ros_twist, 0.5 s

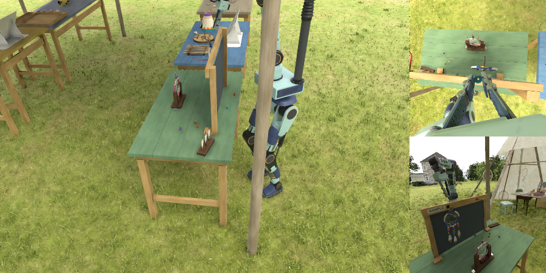R 249 -414 578, 33 -8 -94, -21 -98 0, 21. Base. Camera 1149 1632 1360, -28 -73 -62, -92 39 -5

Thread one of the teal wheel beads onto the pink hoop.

twist: {linear: {x: 0.236, y: -0.041, z: -0.001}, angular: {x: 0.01, y: -0.01, z: -0.18}}
gripper: {position: 0.015}
cmd_vel: {linear: {x: 0.000, y: 0.000}, angular: {z: 0.000}}
